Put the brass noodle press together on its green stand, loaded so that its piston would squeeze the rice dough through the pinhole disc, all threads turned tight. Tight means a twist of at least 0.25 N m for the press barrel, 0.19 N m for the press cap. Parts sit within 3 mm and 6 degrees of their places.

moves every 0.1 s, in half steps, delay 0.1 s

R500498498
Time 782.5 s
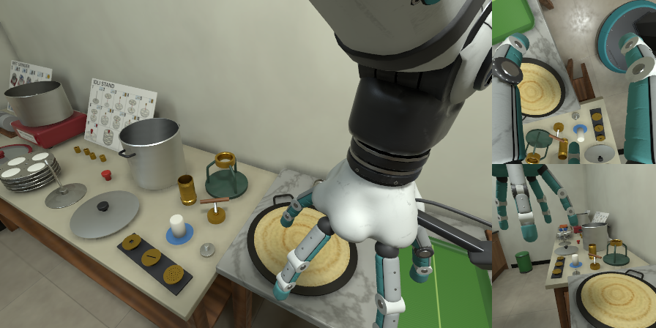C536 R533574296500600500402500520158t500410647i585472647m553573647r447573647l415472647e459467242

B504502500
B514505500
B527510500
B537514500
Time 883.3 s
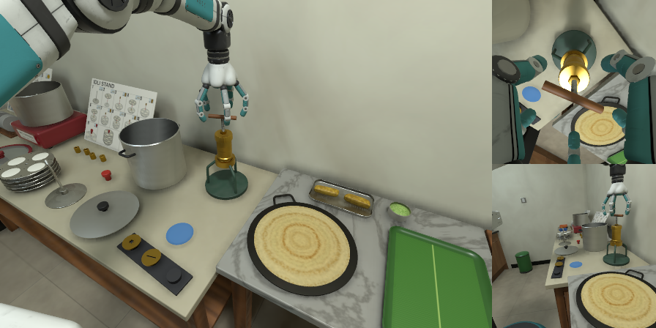C536 R484580429500600500580500440112t500437647i560480647m538552647r463552647l440481647e456500332

R501456496
R501468496
R502482498
hold
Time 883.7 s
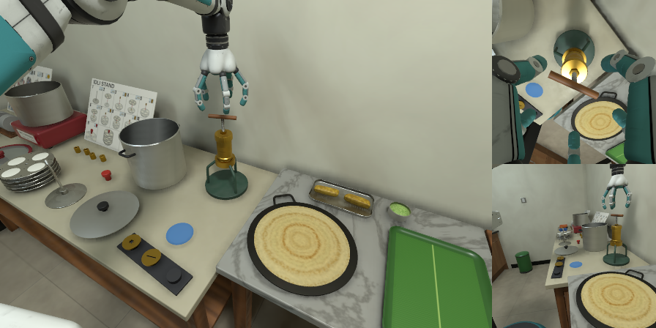C536 R484573429500600500580500440112t500437647i560480647m538552647r463552647l440481647e456499331

hold
R501498496
hold
hold
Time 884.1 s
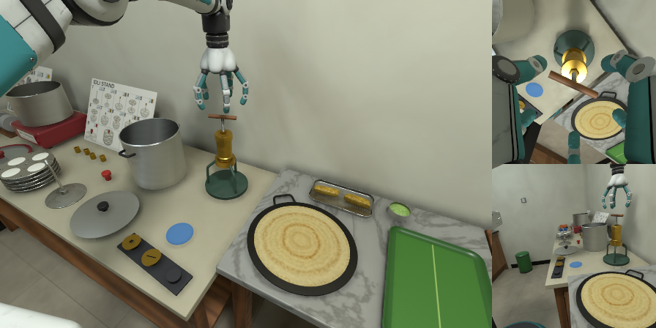C536 R484573429500600500580500440112t500437647i560480647m538552647r463552647l440481647e456499331

hold
hold
hold
hold
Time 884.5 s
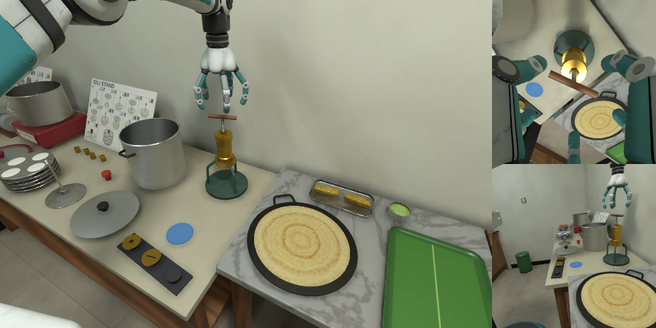C536 R484573429500600500580500440112t500437647i560480647m538552647r463552647l440481647e456499331

hold
hold
hold
hold
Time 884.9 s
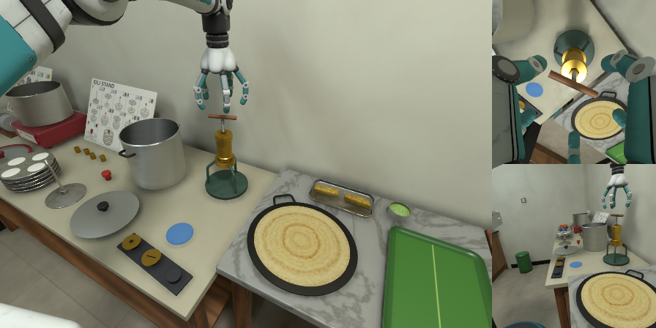C536 R484573429500600500580500440112t500437647i560480647m538552647r463552647l440481647e456499331

done
